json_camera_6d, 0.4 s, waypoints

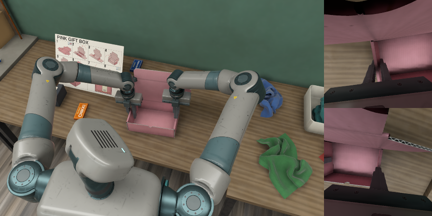R 72 37 1370, 3 62 79, 98 14 -14, 0. L -157 38 1446, 4 62 79, 98 13 -15, 16. Base. Camera 1972, -3 -62 -79
{"right": {"position": [0.072, 0.037, 1.370], "rotation": [0.195, -0.776, 0.600, 0.980, 0.137, -0.142], "gripper": 0.000}, "left": {"position": [-0.157, 0.038, 1.446], "rotation": [0.197, -0.776, 0.600, 0.980, 0.132, -0.152], "gripper": 0.016}, "base": [0.000, 0.000, 0.000]}

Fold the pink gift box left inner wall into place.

{"right": {"position": [0.074, 0.042, 1.375], "rotation": [0.197, -0.774, 0.602, 0.980, 0.135, -0.147], "gripper": 0.000}, "left": {"position": [-0.160, 0.037, 1.447], "rotation": [0.197, -0.773, 0.603, 0.980, 0.137, -0.145], "gripper": 0.008}, "base": [0.000, 0.000, 0.000]}
